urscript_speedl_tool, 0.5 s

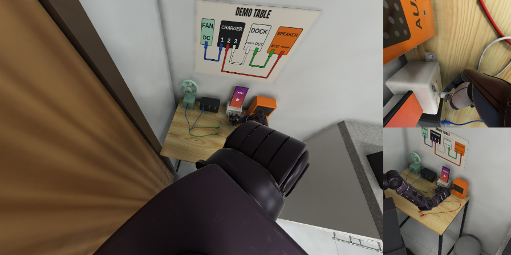R 248 669 481, -58 10 81, -10 98 -19, 0, tips 6 42 100, 13 52 106, 6 38 53, -8 36 47, -18 35 43. Base. Head -42 60. Camera 1559, 0 87 50, 100 0 0

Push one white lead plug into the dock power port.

speedl(in_tool([0.001, -0.004, 0.000, 0.00, 0.00, 0.00]), a=5)
rq_move(255)
set_thumb([-0.001, -0.001, 0.002])
set_index([0.000, 0.000, 0.000])
set_middle([0.000, 0.000, 0.000])
set_ring([0.000, 0.000, 0.000])
set_little([0.000, 0.000, 0.000])
set_base([0.000, 0.000, 0.000])
set_head([0.00, 0.00])
